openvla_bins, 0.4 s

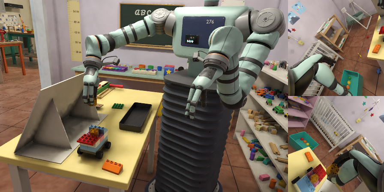R -181 15 667, -5 94 34, -10 33 -94, 24, tips 13 20 104, 19 57 105, 3 57 105. L 143 35 513, -5 94 33, 61 -23 75, 81, tips 13 10 103, 18 -89 104, 3 -90 105. Base. Camera 457, 5 -94 -33

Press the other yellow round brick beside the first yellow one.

126 181 147 129 113 123 29 128 128 128 128 128 128 128 128 128 128 128 128 128 128 128 255 128 128 128 128 128 128 128 128 128 128 128 128
